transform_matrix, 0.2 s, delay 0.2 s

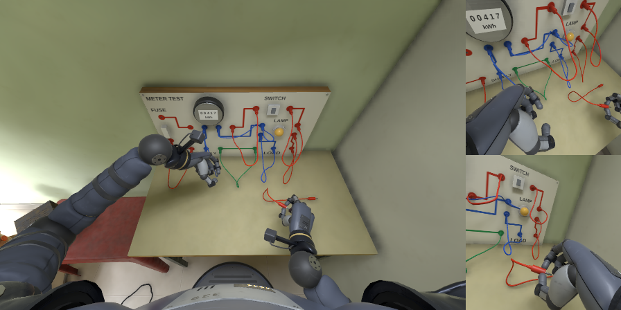R 361 -183 107, 58 15 -80, 73 -54 42, 2, tips 18 34 106, 19 57 108, 7 45 63, -10 43 56, -22 42 51. L 410 48 212, -37 -53 -76, -93 15 34, 17, tips 17 -25 107, 17 -70 108, 6 -43 74, -10 -40 66, -22 -40 59. Base. Head 0 52. Camera 125 0 695, 62 0 -78, 0 -100 0
right matrix: 0.370 0.728 0.577 0.361 0.828 -0.540 0.151 -0.183 0.421 0.422 -0.803 0.107; gripper: 0.002; thumb: 0.018 0.034 0.106; index: 0.019 0.057 0.108; middle: 0.007 0.045 0.063; ring: -0.010 0.043 0.056; little: -0.022 0.042 0.051
left matrix: 0.065 -0.927 -0.369 0.410 -0.833 0.153 -0.532 0.048 0.550 0.342 -0.762 0.212; gripper: 0.017; thumb: 0.017 -0.025 0.107; index: 0.017 -0.070 0.108; middle: 0.006 -0.043 0.074; ring: -0.010 -0.040 0.066; little: -0.022 -0.040 0.059
base: 0.000 0.000 0.000
head: 0.000 0.901

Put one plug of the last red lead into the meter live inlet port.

right matrix: 0.137 0.771 0.622 0.377 0.920 -0.331 0.208 -0.092 0.367 0.544 -0.755 0.135; gripper: 0.000; thumb: 0.018 0.037 0.105; index: 0.020 0.052 0.106; middle: 0.007 0.044 0.064; ring: -0.011 0.043 0.056
left matrix: 0.066 -0.927 -0.370 0.407 -0.833 0.153 -0.532 0.040 0.550 0.343 -0.762 0.206; index: 0.018 -0.070 0.108; little: -0.021 -0.040 0.059
head: -0.001 0.901
